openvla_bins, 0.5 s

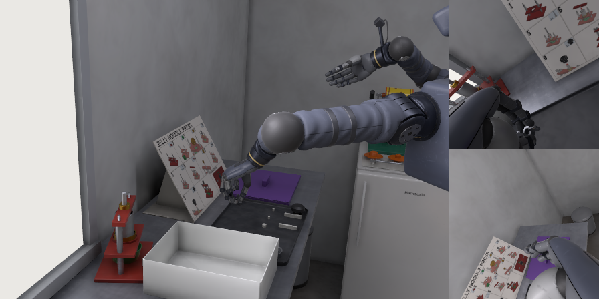R 350 -248 1536, -93 35 4, 5 1 100, 96, tips 15 -12 123, 21 106 124, 4 106 125, -13 107 122, -28 104 102. L 32 147 1439, -3 95 30, 98 8 -16, 8, tips 15 -32 124, 23 -55 125, 6 -55 125, -10 -42 56, -22 -41 51. Base. Camera 711, 4 -95 -30

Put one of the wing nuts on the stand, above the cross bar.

128 128 128 128 128 128 255 128 128 128 128 128 128 128 128 128 128 128 128 128 128 128 49 92 96 127 163 140 0 127 125 127 128 128 128 128 129 128 127 127 127 128 128 128 128 128 128
